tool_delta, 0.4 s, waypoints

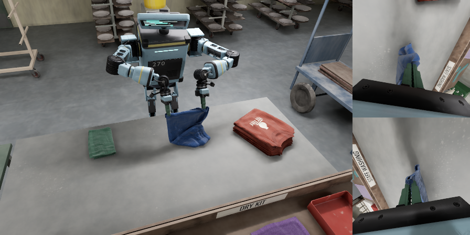R -24 987 1154, 16 89 -43, -28 46 84, 4. L 203 982 1228, 13 89 -44, 27 -46 -85, 2. Base. Camera 2004, 2 66 75, 100 -3 0

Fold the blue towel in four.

R507481462511501500499 L499519464488502499498 B500500500
